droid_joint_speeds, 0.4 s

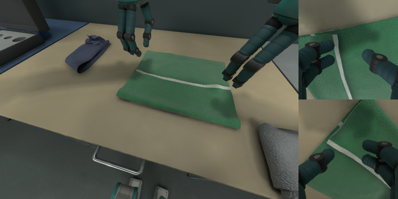R joints 73 54 -65 116 81 -87 -59, 389 -127 235, -2 6 -100, -70 71 6, 38, tips 0 -28 146, 12 27 146, -12 27 146. L joints 75 48 -64 100 -100 88 49, 455 119 232, -1 -5 -100, 96 -29 0, 38, tips 0 28 146, 12 -27 147, -12 -27 146. Torso joints 477. Base. Head 15 54. Camera 178 19 372, 57 15 -81, 26 -97 0

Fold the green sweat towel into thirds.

[0.27, -0.29, -0.10, -1.03, 0.16, -0.05, -1.69, 0.70, 0.000, 0.000, 0.000, 0.000, 0.000, 0.000, 0.000, 0.000, 0.000, 0.27, -0.48, -0.05, -1.14, 0.03, 0.08, -0.17, 0.70, 0.000, 0.000, 0.000, 0.000, 0.000, 0.000, 0.000, 0.000, 0.000, 0.000, 0.000, 0.000, 0.000, 0.00, 0.00]
